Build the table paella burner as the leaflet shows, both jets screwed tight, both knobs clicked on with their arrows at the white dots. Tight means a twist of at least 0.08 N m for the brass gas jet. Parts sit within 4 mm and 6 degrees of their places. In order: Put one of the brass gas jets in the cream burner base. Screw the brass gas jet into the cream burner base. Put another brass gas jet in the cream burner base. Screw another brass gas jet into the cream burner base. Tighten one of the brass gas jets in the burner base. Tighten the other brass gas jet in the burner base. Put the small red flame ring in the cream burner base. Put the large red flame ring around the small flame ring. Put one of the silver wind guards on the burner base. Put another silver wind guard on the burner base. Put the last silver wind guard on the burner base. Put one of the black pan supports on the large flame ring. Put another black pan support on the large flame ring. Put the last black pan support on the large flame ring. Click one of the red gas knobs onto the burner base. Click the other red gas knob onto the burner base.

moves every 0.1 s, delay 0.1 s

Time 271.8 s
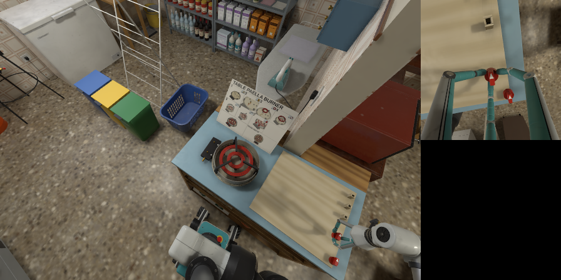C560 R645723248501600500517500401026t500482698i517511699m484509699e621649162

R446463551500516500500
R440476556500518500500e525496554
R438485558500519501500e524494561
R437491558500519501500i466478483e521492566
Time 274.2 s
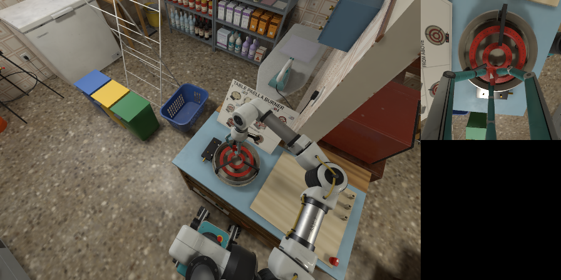C561 R532705356500600498414499449026t500482698i518510699m485510699e593639294

R440508548502517500500
R450520539502514500500
R462532530501510500500
R476540518501506500500
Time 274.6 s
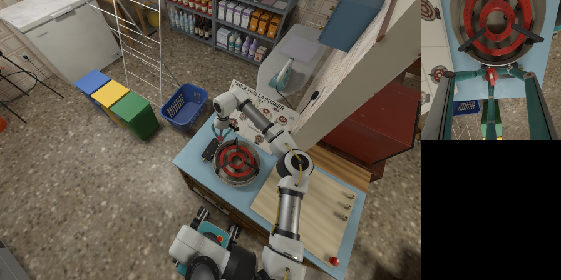C561 R513707371500600498406500466026t500482698i518510699m485510699e571640304

R488542509
R495535503
R498525500501501500500t500522493i465481483
R499514499
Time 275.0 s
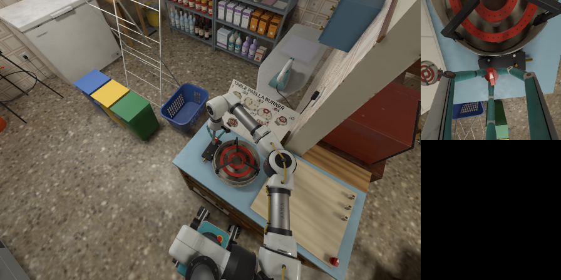C561 R508720376500600499404500471026t500482698i518510699m485510699e563646307

R499506499501500500500
hold
hold
hold
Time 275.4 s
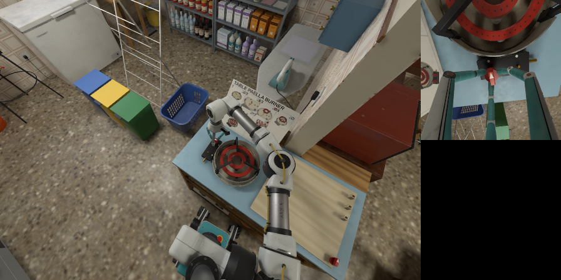C561 R507723376500600499404500471026t500482698i518511699m485510699e563648307

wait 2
R500499500
R500500501499500501500
R501502501498500502500
R500504501
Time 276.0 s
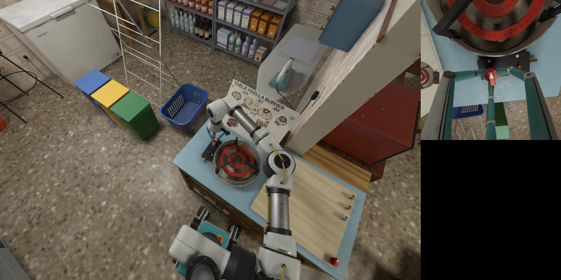C561 R508724377499600499404499471026t500482698i518511699m485510699e563648307

R500506501498499501500
R500506500
R500507500
R499507499
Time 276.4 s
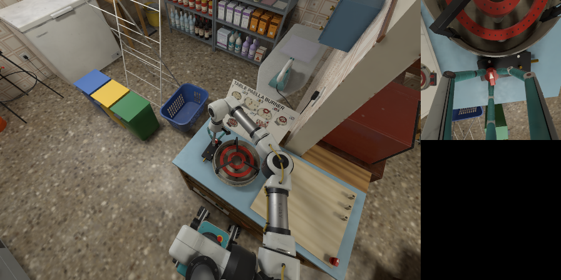C561 R508726377498600497404497471026t500482698i518511699m485510699e562650307

R499507499t501522492i464481482
R499506499
R499507499
R499507499
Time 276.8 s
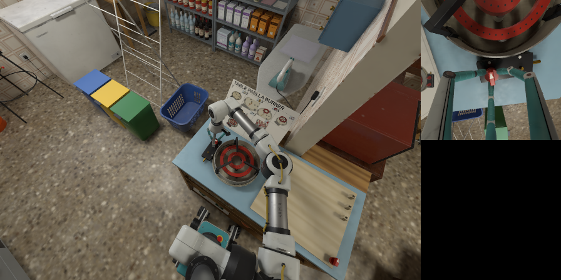C561 R508728377498600497404497471026t500482698i518511699m484510699e562651307

R499507499
R499507499
R499507500t501521493
R499509500
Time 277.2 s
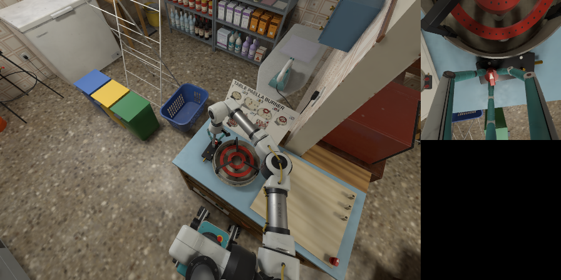C561 R508730377498600497404497471025t500482698i518511699m484510699e562653307

R499511500
R500513500
R500515499t500524491i466480485m532481485
R499516500
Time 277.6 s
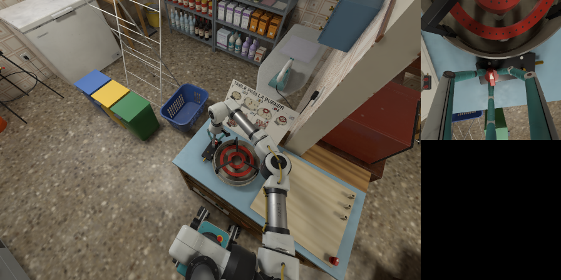C561 R508731378498600497404497471025t500482698i518511698m485510698e562653308

R499516500
R499500501500500500500
hold
hold
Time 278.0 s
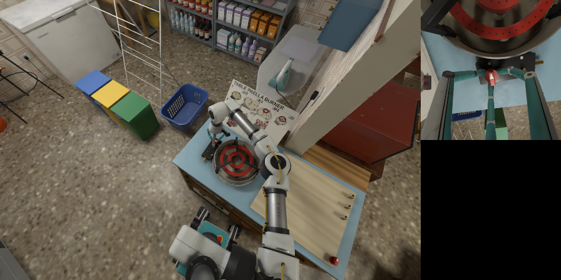C560 R508730378498600497404497471025t500482697i518511698m485509698e561653309

hold
hold
hold
R499500500
